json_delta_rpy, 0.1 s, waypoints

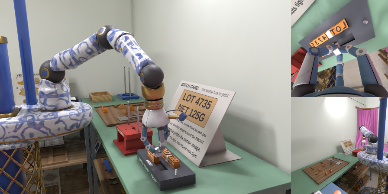R 389 -474 92, 8 5 -99, -88 -47 -10, 14, tips 0 -18 146, 8 4 142, -16 10 147. Base. Camera 102 -1217 422, 31 93 -18, 95 -32 -3

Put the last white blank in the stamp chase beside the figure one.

{"arm": {"position": {"x": 0.7, "y": -0.2, "z": -18.3}, "rotation": {"roll": 0.0, "pitch": 2.0, "yaw": 3.0}, "grip": 0.00, "thumb": {"thumb_x": 1.0, "thumb_y": 8.0, "thumb_z": -3.0}, "index": {"index_x": 0.0, "index_y": -0.2, "index_z": -0.2}, "middle": {"middle_x": 7.0, "middle_y": -12.0, "middle_z": -6.0}}, "base": {"forward": 0.0, "left": 0.4, "turn_left": 0.0}}
